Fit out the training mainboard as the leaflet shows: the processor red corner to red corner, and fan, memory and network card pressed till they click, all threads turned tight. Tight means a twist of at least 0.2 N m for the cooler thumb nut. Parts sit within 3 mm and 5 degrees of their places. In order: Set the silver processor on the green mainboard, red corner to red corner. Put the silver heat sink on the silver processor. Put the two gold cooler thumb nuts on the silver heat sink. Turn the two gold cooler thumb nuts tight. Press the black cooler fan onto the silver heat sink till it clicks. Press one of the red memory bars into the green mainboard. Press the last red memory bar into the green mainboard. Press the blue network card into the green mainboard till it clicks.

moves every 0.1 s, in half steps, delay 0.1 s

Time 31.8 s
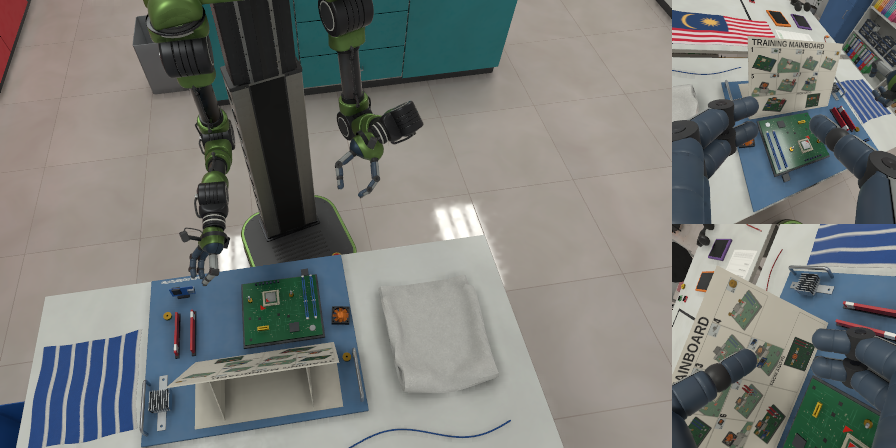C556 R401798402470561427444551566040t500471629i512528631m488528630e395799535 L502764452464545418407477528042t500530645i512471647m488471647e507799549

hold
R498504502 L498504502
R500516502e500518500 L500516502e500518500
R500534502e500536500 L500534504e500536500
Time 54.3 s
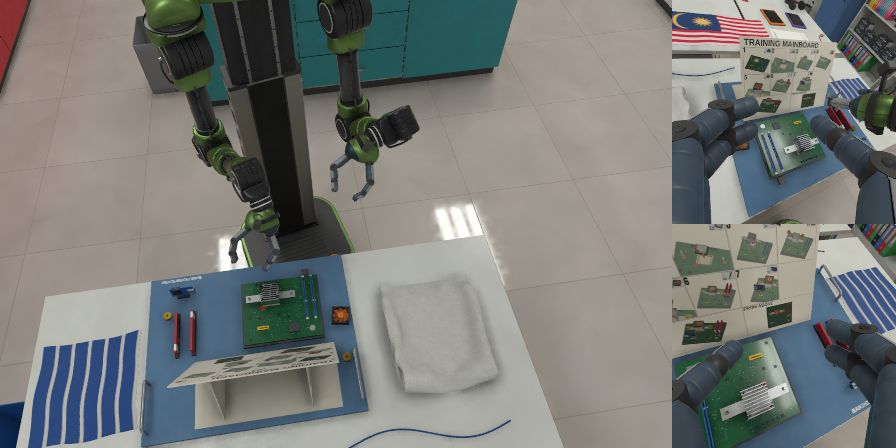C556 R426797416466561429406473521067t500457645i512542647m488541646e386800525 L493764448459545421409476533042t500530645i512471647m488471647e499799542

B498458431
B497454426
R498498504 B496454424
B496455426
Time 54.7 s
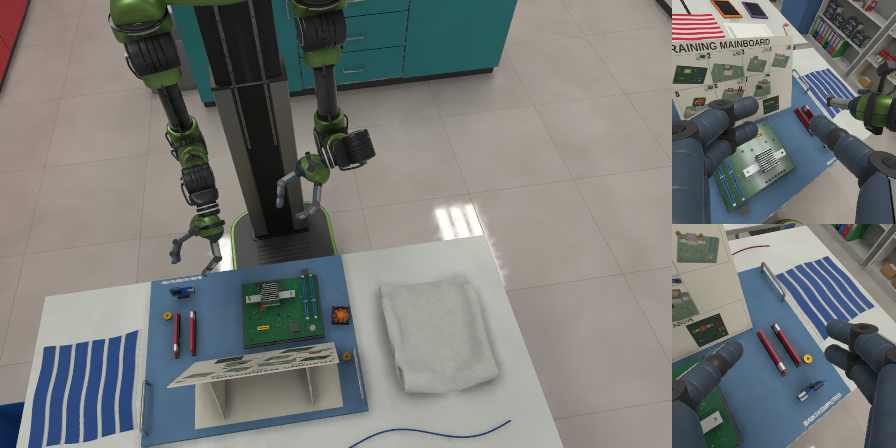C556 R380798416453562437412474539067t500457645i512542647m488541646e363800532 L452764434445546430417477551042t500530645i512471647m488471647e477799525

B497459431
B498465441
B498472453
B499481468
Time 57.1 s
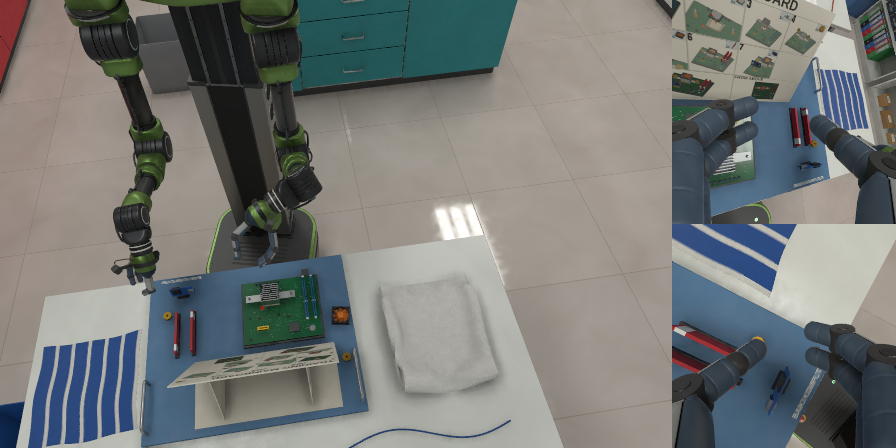C556 R349837415475596487439495579032t500476644i512525646m488525646e345798519 L442785408471572437410456491042t500530645i512471647m488471647e457799514

R537624469517526456500 L627566424540416517500
R522606482511516470500 L627568424536416519500
R510570494504508484500 L629566422530416521500
R502534500 L629568422526418520500
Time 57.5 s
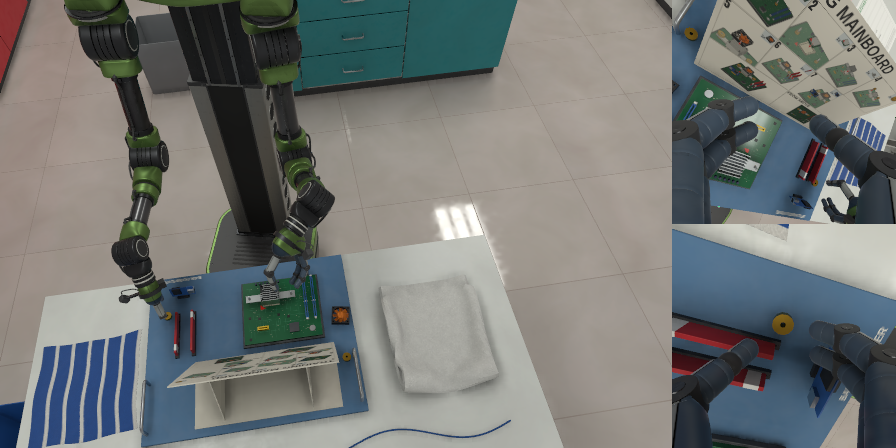C556 R356857409498600500451499587042t500470645i512529647m488529646e344796511 L464797395491584447432456442042t500530645i512471647m488471647e460798507

L627570424524422518500
R500500502500500500500 L623578426524426516500
L609594432524432516500
L593614442526438514500
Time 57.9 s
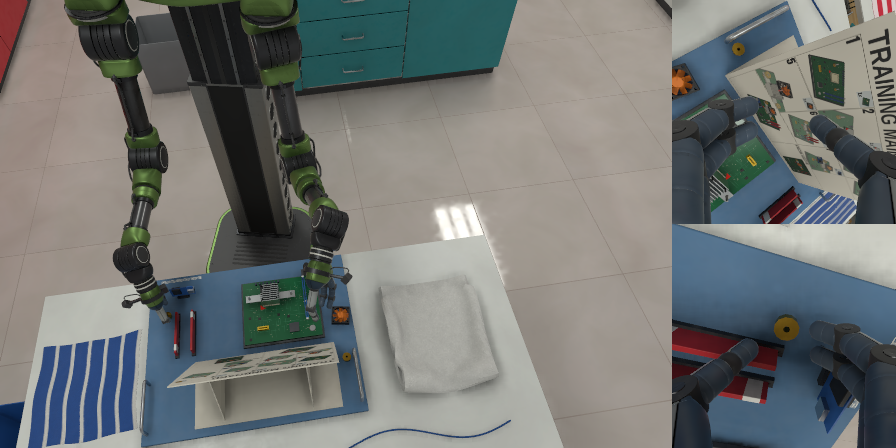C556 R356860409500600500452500588042t500470645i512529647m488529646e344796511 L486810383502591459470461413042t500530645i512471647m488471647e464794497

L567634457528446513500
L543650473530454511500
L518658484534462509500
L506660492536470509500
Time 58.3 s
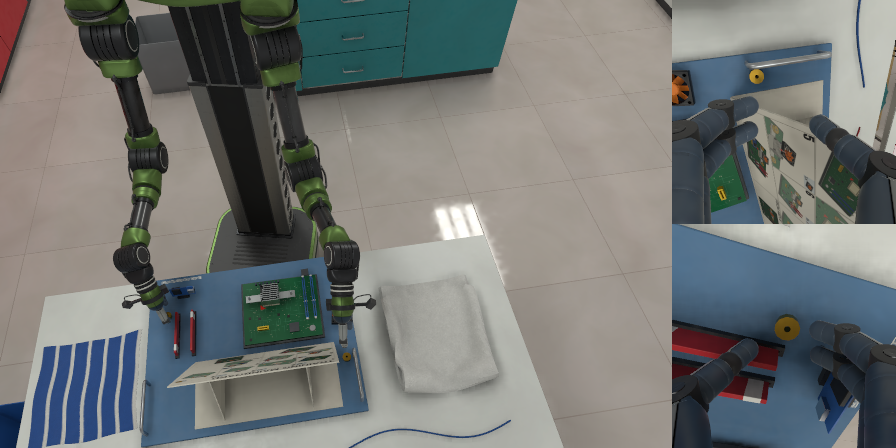C556 R356860409500600500452500588042t500470645i512529647m488529646e344796511 L498833376504597476502476403042t500530645i512471647m488471647e467790487

L500646496536480507500
L498622498534486507500
L496576500524492504500
L496534502
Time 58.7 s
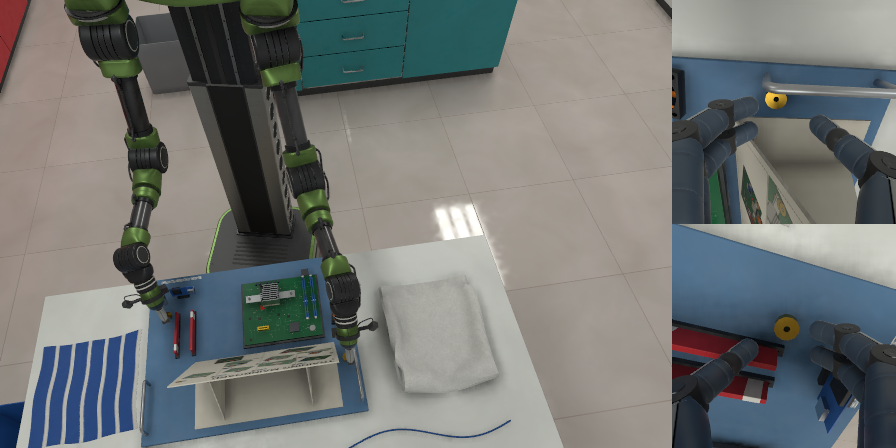C556 R356860409500600500452500588042t500470645i512529647m488529646e344796511 L498857375500600497514497401042t500530645i512471647m488471647e470781473

hold
L498498504
hold
hold
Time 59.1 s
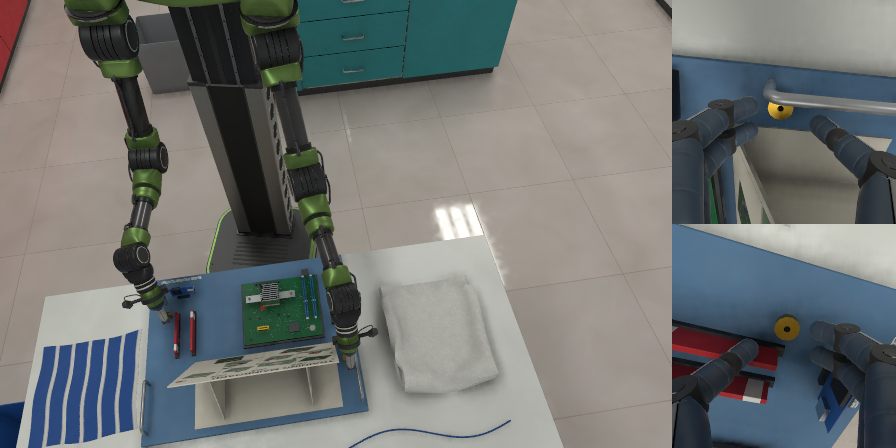C556 R356860409500600500452500588042t500470645i512529647m488529646e344796511 L498860375500600500516500401042t500530645i512471647m488471647e471780472

hold
hold
R498500500 L496496502
L496494504
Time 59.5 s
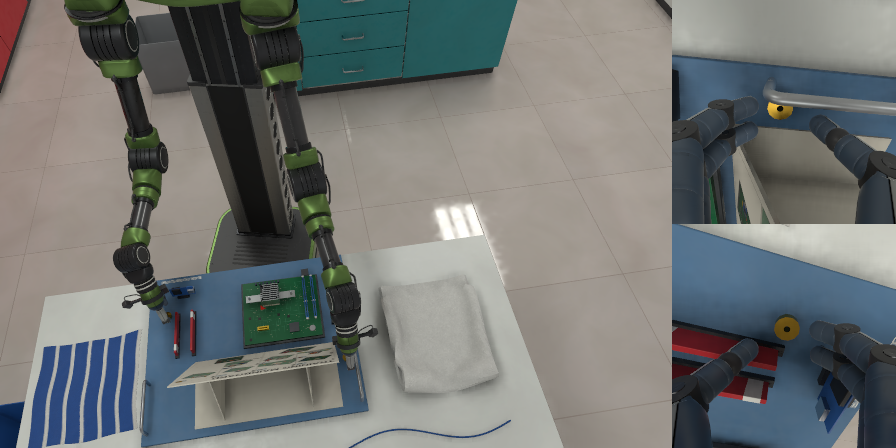C556 R356860409500600500452500588042t500470645i512529647m488529646e344796511 L498860375500600500515500401042t500530645i512471647m488471647e471780472

hold
hold
R498498502
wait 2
R496522506 L500520504
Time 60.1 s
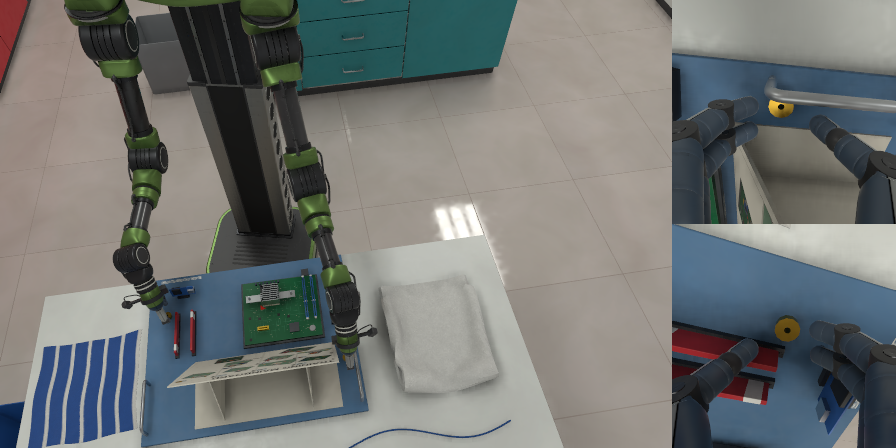C556 R356860409500600500452500588042t500470645i512529647m488529646e344796511 L498860375500600500515500401042t500530645i512471647m488471647e470780473

R492542508 L500542506
R492550508 L500550506
R496540504 L498540504
R498524502 L498524504
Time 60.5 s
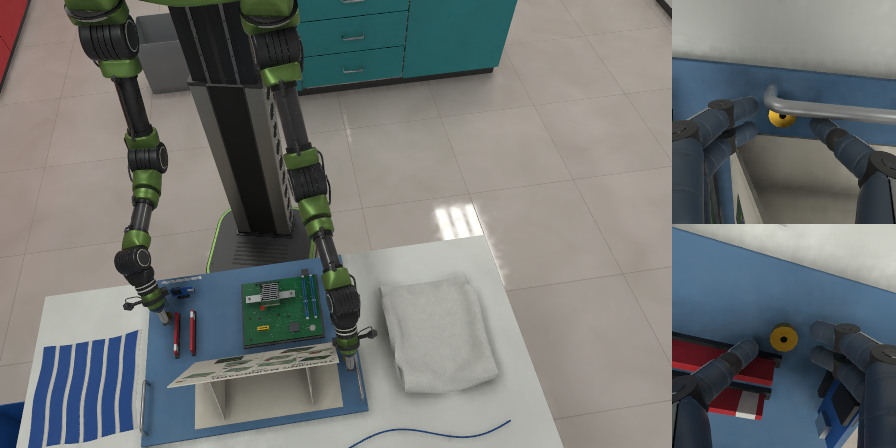C556 R355866410500600500452500588042t500470645i512529647m488529646e344796511 L498866376500600500515500401042t500530645i512471647m488471647e471777469

hold
hold
hold
hold
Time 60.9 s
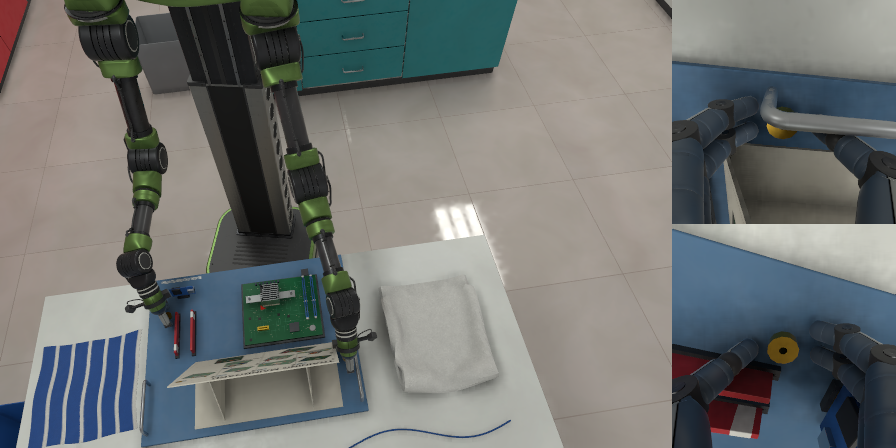C556 R355869410500600500452500588042t500470645i512529647m488529646e344796511 L498869376500600500515500401042t500530645i512471647m488471647e472777469

hold
R500498500t500504500i500495500m500495500 L500494502t500495500i500505500m500505500
R502496500
Rt500504500i500495500 Lt500495500i500505500m500505500
R500498502t500504500i500495500m500495500 Lt500495500i500505500m500505500
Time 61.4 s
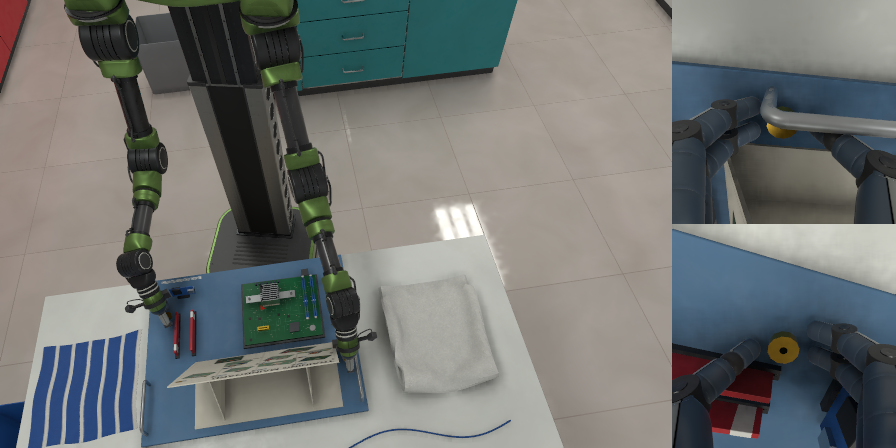C556 R355868410500600500452500588035t500473645i512525646m488525646e344796510 L498868376500600500515500401034t500526645i512475647m488475647e472777469

Rt500504500i500495500 Lt500495500i500505500m500505500
Rt500504500i500495500m500495500 L498498502t500495500i500505500m500505500
Rt500504500i500495500m500495500 Lt500495500i500505500m500505500
Rt500504500i500495500 Lt500495500i500506500m500505500
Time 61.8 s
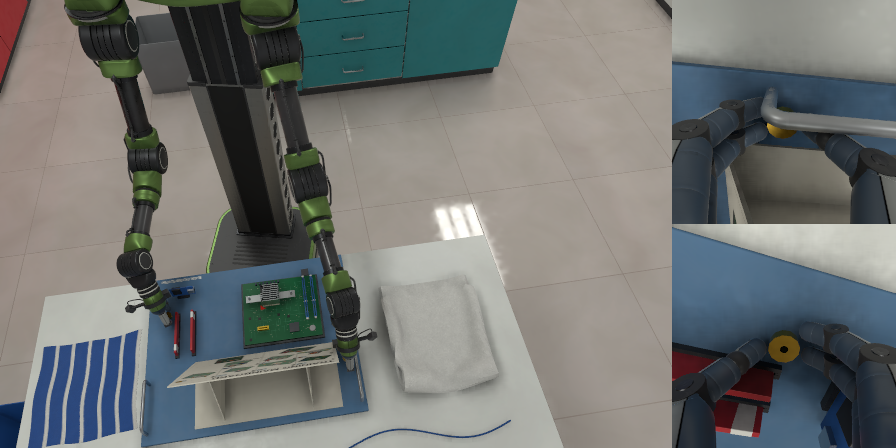C556 R355868410500600500452500588025t500478645i512519646m488520646e344796510 L498868376500600500515500401023t500520645i512480647m488481647e472777469

Rt500504500i500495500m500495500 Lt500499500i500501500m500506500
Rt500504500i500495500m500495500 Lt500497499i500503499m500503499
Rt500499500i500495500m500501500 Lt500493497i500506497m500505497
Ri500498500m500501500 L500496502t500489496i500509497m500508497
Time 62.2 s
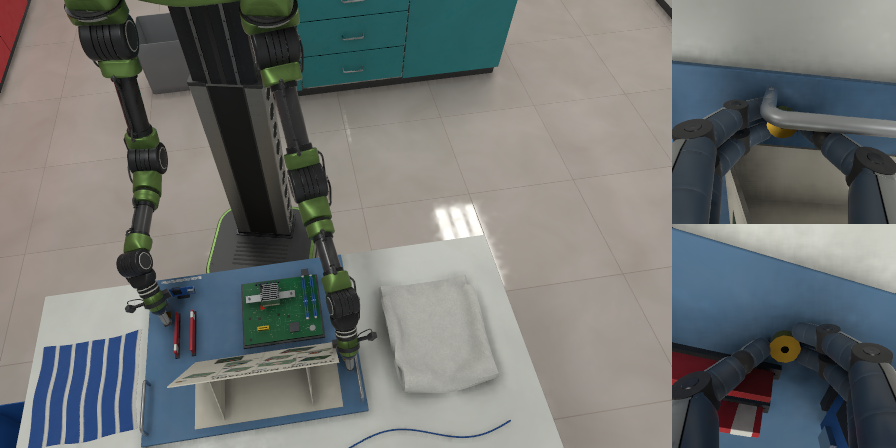C556 R355868410500600500452500588018t500480646i512514647m488517647e344796510 L498868376500600500516500401019t500519646i512482647m488483647e472777469

R500490502t500505499i500498499m500496499 L500484502m500509497
R500476502t500509497i500496498m500493498 L498468504498502498500m500511497
R506448502498498500500t500506499i500498499m500495499 L490440518498506498500i500508497m500512496
R510422504500496500500t500506498i500496498m500495498 L481416536500510500500
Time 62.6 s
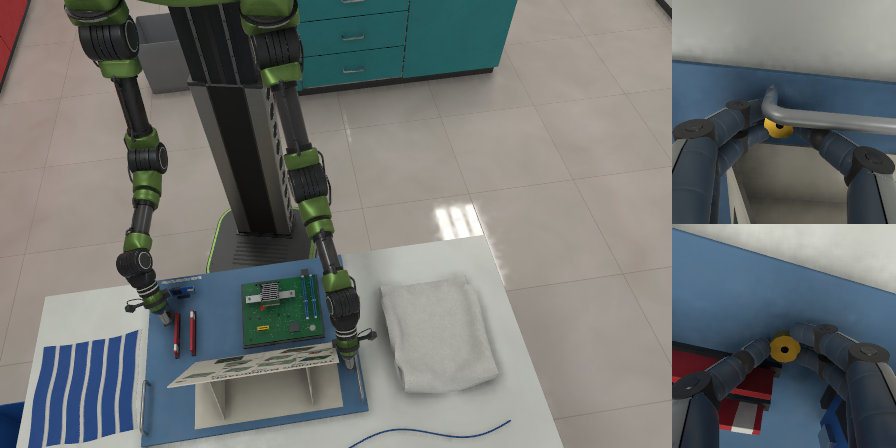C556 R355866410500600500452500588017t500482645i512514647m488517647e344796511 L498866376500600500515500401016t500516644i512484646m488482647e470780472

R530404509500492500500t500506498i500495498m500494498 L463410565500516500500i500507498
R558400513500490500500t500507498m500493498 L444424599500524500500
R594414518500486498500i500495498 L426448629500530500500
R622440520500486498500t500508497i500494498m500492497 L415466644502536500500
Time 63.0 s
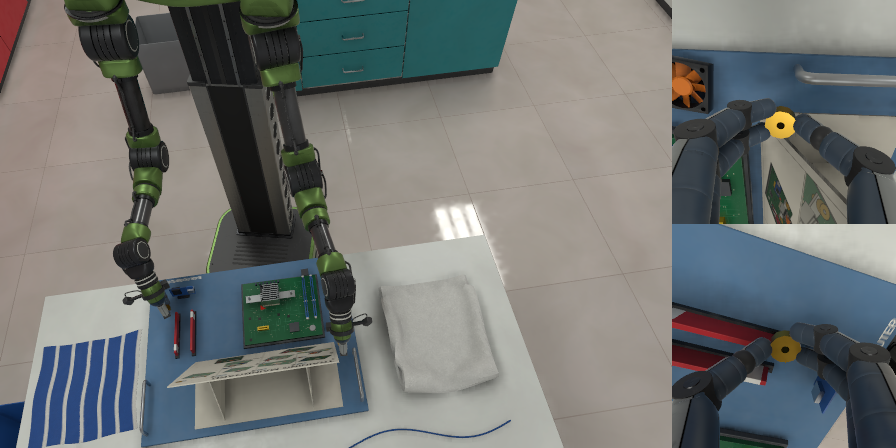C556 R360853410500600500449500586016t500482645i512513646m488516647e345797513 L493854384501600499507499400015t500516645i512485646m488483647e466789485

R640464523500484500500t500509497 L407476648502538500500
R646482525500484500500 L401480644502538500500
R648488525500482500500 L388480630502536502500
R648492527500482498500 L372478612502534502500
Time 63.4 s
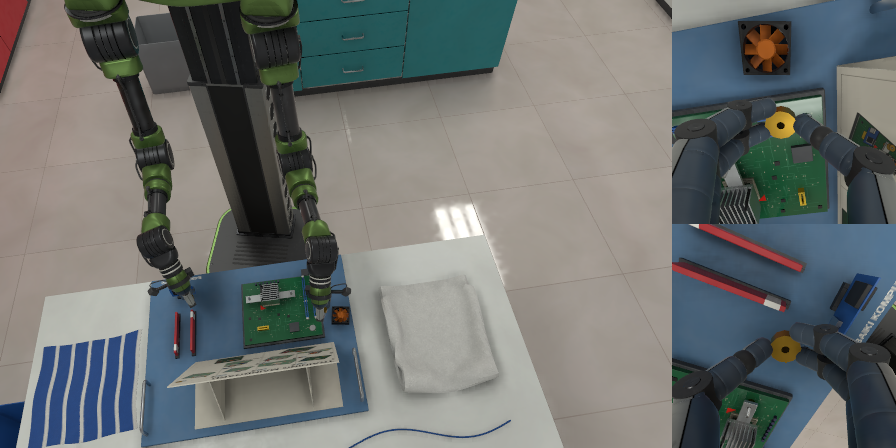C556 R385845415500600499440500580016t500482645i512513646m488516647e351796512 L476848411501600499484499401015t500516645i512485646m488483647e456799515

R648496525500484498500 L374494586502528502500
R648502525500486498500i500493497m500491497 L397524560502522500500
R630518522500488498500 L431540535
R602538518500490498500t500509497 L464532517502508502500
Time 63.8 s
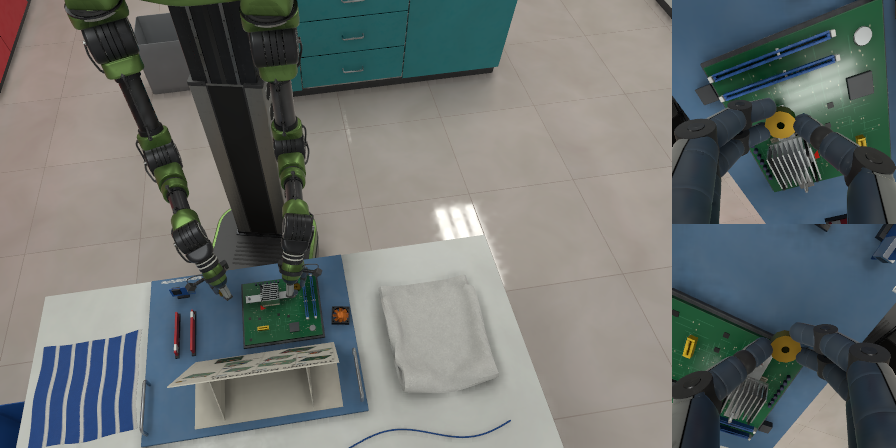C556 R410845419500600500433500574016t500482645i512513646m488516647e359794509 L456848424501600499469499405015t500516645i512485646m488483647e453800528

R564544511 Lt500492497i500504498m500510496
R532532507 Lt500495498i500503499m500509497
R510512504
Rt500508497i500495498m500492497 Lm500508497
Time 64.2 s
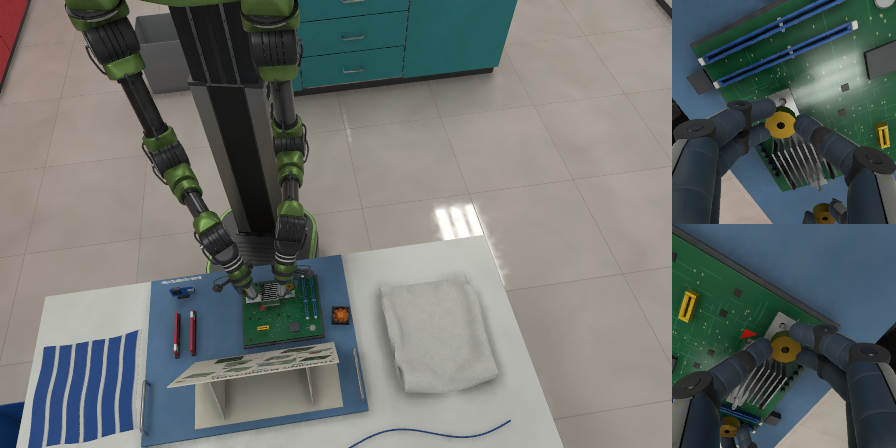C556 R421851421500600500431500572015t500482645i512513646m488516646e363793507 L453851425500600500467500406016t500517645i512485646m488483647e453800528

Rt500506498i500496499m500494498 L498498502t500494498
hold
hold
hold
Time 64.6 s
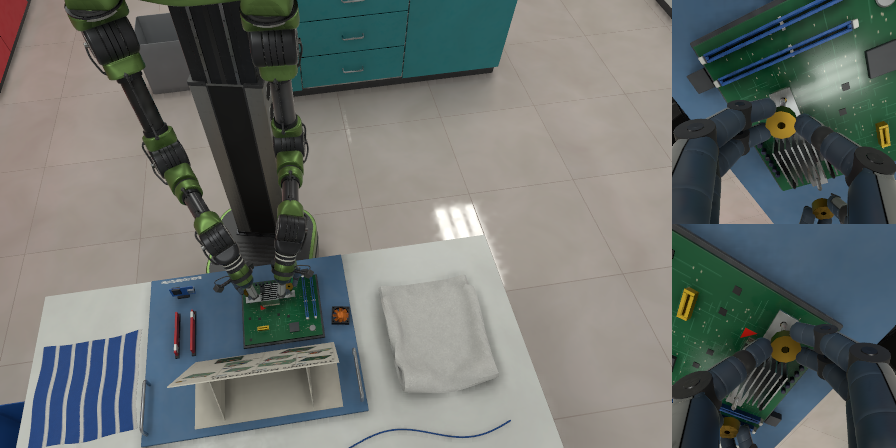C556 R421851421500600500431501572016t500482645i512513646m488516647e362793507 L453851425500600500467500406016t500517645i512485646m488483647e453800528

R498510500 L500512500
R498522498 L502522500
R496522498 L502522500
hold
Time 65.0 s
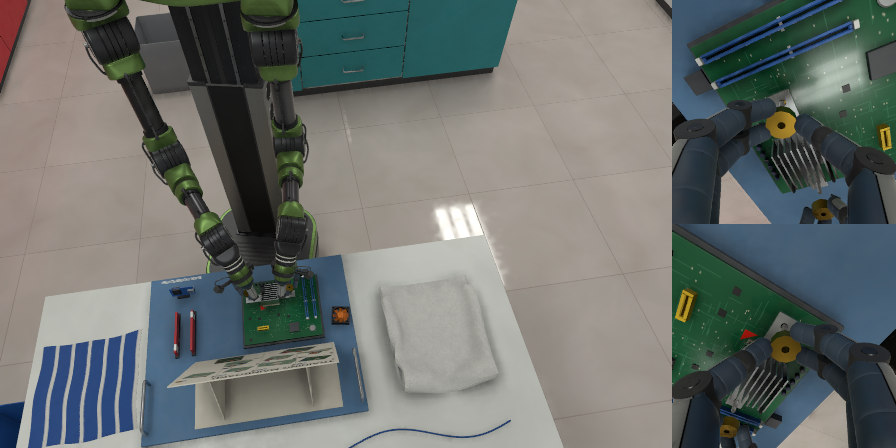C556 R421854420500600500431500572016t500482645i512513646m488516647e363793507 L454854425500600500467500406016t500517645i512485646m488483647e453800528

R498502500
hold
hold
hold
hold
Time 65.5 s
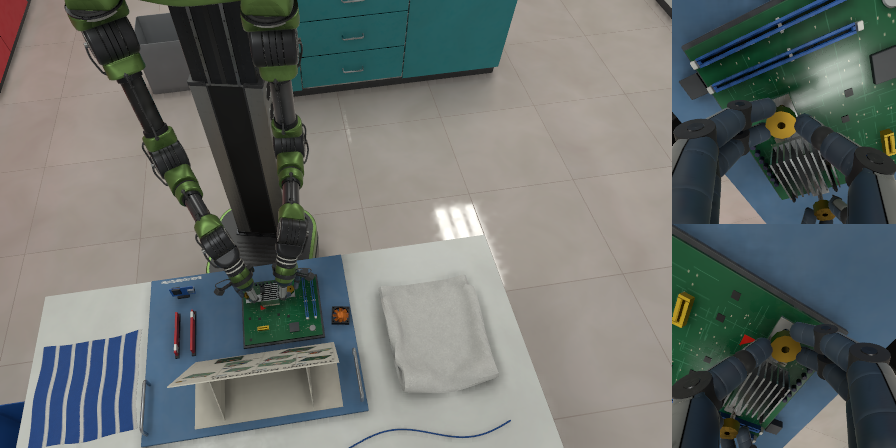C556 R421855420501600500431501572016t500482645i512513646m488516647e363793507 L454855425500600500467500406016t500517645i512485646m488483647e453800528

hold
R498498504
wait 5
R500500502502500500500 L500500502
R500502502 L500502504
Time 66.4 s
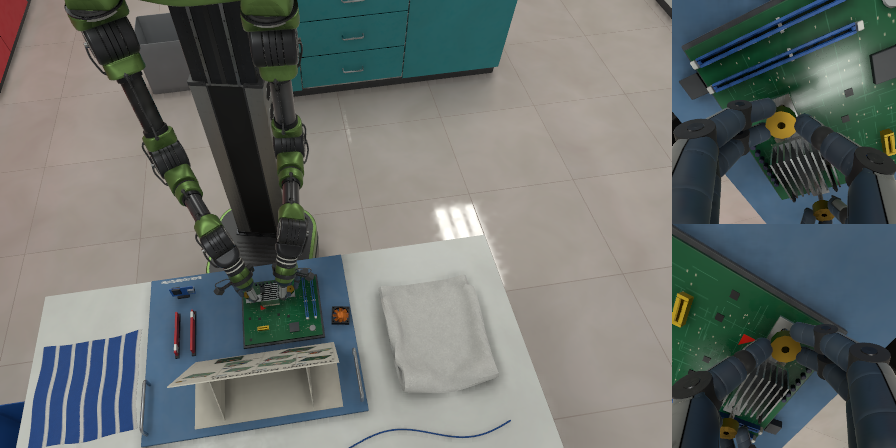C556 R421855420500600500431500572016t500482645i512513646m488516647e363793507 L454855425500600500467500406016t500517645i512485646m488483647e453800528

R500506502 L500506504
R498510502 L498510502
R498510502 L498510502
R498510502 L498510502
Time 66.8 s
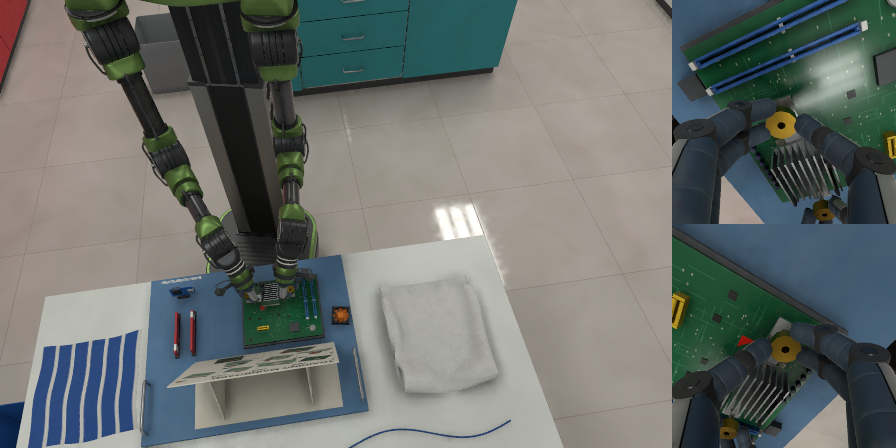C556 R421856420500600501431500572016t500482645i512513646m488516647e363793506 L454856425500600500467500406016t500517645i512485646m488483647e453800528

R500510502 L498510502
R500510502 L500510502
R500510502 L500510502
R498510502 L500510502
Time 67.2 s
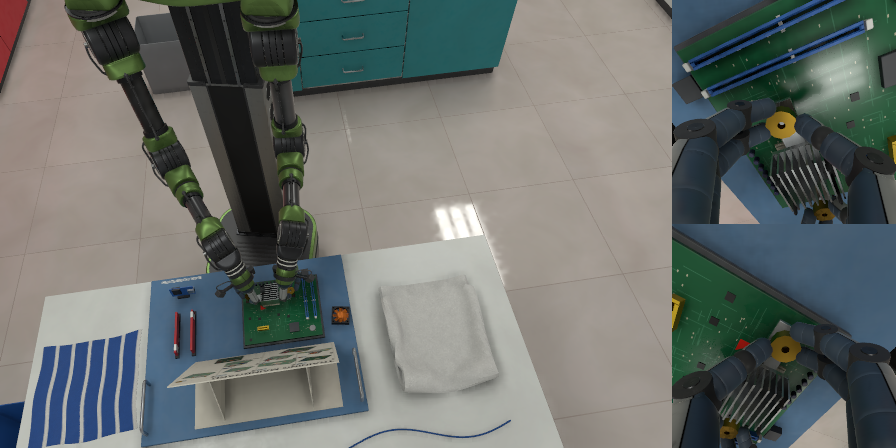C556 R421858420500600501431500572016t500482645i512513646m488516647e363792506 L454858425500600500467500406016t500517645i512485646m488483647e453800528

R498512502 L498510502i500502500m500509497
Rt500507498i500494498m500492498 L498510502
R500498502t500509497i500493497m500491497 L500498502t500492497i500503499m500510496
Li500504499
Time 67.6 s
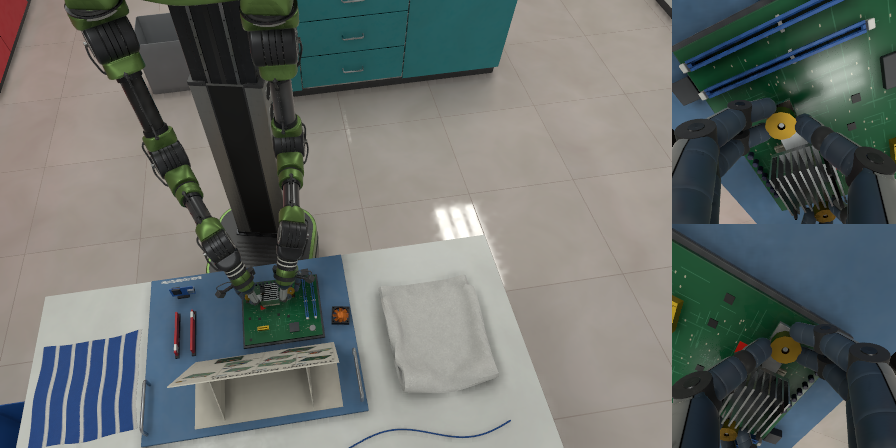C556 R421859420501600500431500572015t500482645i512513646m488516646e363792506 L454859425500600499467499406016t500517645i512485646m488483646e453800528

Ri500494498 Lm500510497
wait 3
Rt500506498i500496498m500494498 L498500502t500495499i500502499m500507498
R498500502t500501500i500499500m500499500 Lt500499500i500501500m500502500
Rt500499500i500501500m500501500 Lt500501500i500499500m500499500
Rt500498500i500502500m500502500 Lt500501500i500498500m500498500
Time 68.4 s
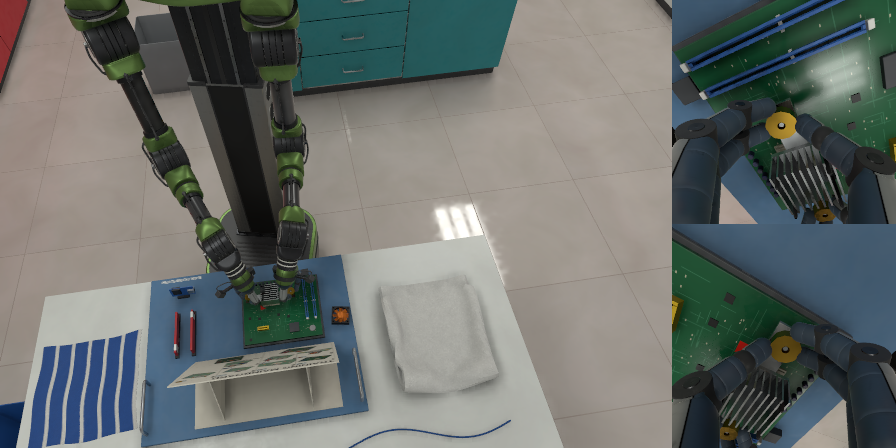C556 R421859420500600501431500572018t500481645i512514646m488517647e363792506 L454859425500600500467500406018t500518645i512484647m488482647e453800528

R500502502 L498502502500498500500
R500504500498500500500 L500502500
R494502478 L514500482
R491500462 L531498467
R510498478t500501500 L542498475
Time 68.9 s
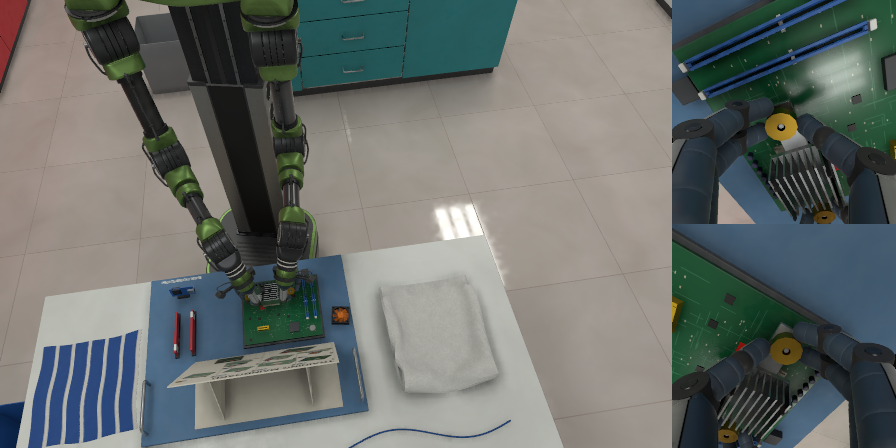C556 R420859419500600500431500572022t500480645i512516646m488521647e364792504 L455859424500600500467500405021t500519645i512483647m488478647e453800526

R534498513m500494499 L542498495m500506499
R537498543m500490498 L526498522m500508498
R521496552m500486497 L503498542i500498500
R499496548500500498500m500487497 L467498547t500501500m500501500
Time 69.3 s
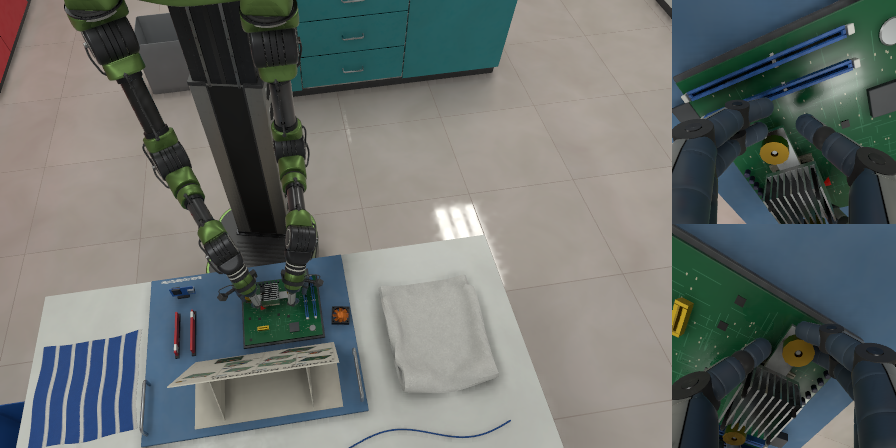C556 R423860420500600500431500572025t500481645i512523648m488522648e364792506 L460859423500600500467500406019t500519645i512483647m488481646e453800527

R473496528i500491498m500496499 L439498541m500499500
R452498495i500493498m500502500 L432498517
R439500463i500498500 L436502501m500499500
R445500445t500504499 L462502479t500490498
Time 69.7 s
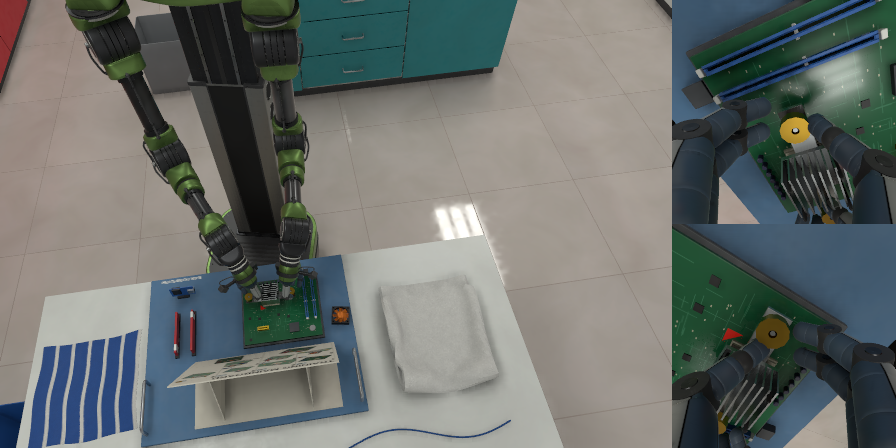C556 R421859423501600500430501572023t500475646i512515646m488516646e361794509 L453859428500600499468499405028t500527647i512481647m488481646e453800531

R469502447t500509497i500501500 L491498462t500492498
R507498462t500506498i500503500m500501500 L531498459t500498500
R536498479t500501500i500504500 L561498461
R556500511t500498501 L570498479t500503501i500510498
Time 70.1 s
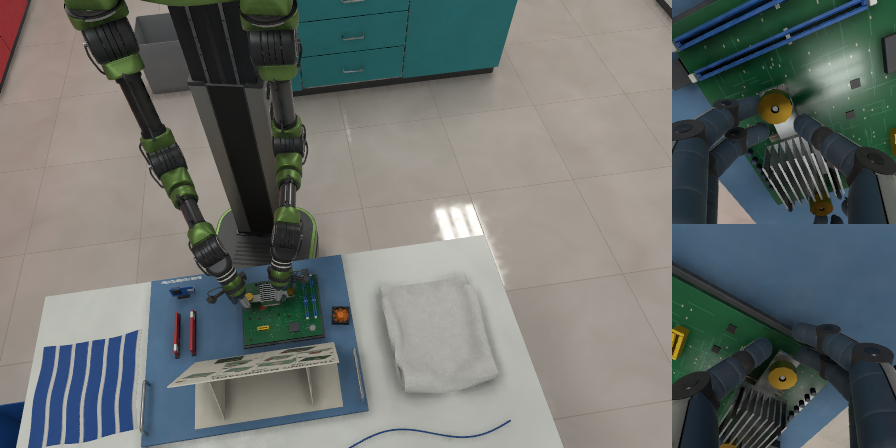C556 R416859415501600500430500572018t500482644i512516646m488518646e363791502 L452859423500600500468500405024t500518645i512472648m488480646e453800525

R561500541m500501500 L562496499i500510497
R549498559m500497500 L534498525i500503499m500511498
R525498558m500489498 L505498542m500509498
R495498546m500491498 L467498547i500498501m500502500
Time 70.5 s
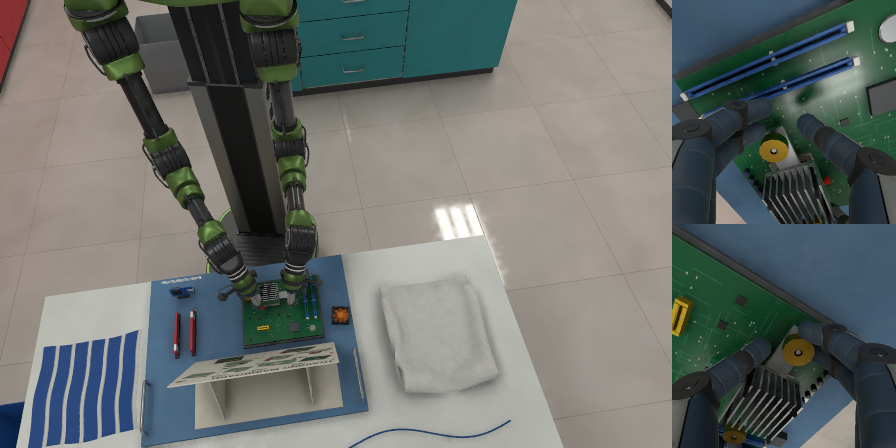C556 R423859420500600500430500572027t500480645i512525648m488523647e364792506 L460859423500600500467500405021t500520645i512482646m488480646e453800527

R471500529i500493499m500497500 L439498539
R450500495t500498501 L432500517
R439500463i500499500m500501501 L438502499m500499500
R447500447m500501500 L464502479t500491498
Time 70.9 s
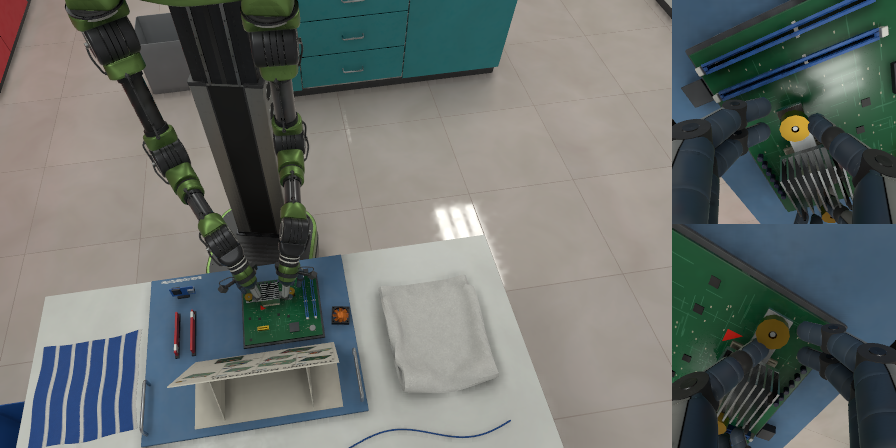C556 R420859423501600500430501572027t500474647i512518647m488518647e361794508 L453859428500600499468499405028t500527647i512481647m488482647e453800531

R469502449t500508498 L491498462t500493498
R507498462 L531498459t500498499
R534498479t500501500 L561498461i500505499
R554498511 L570498479t500502501i500510498
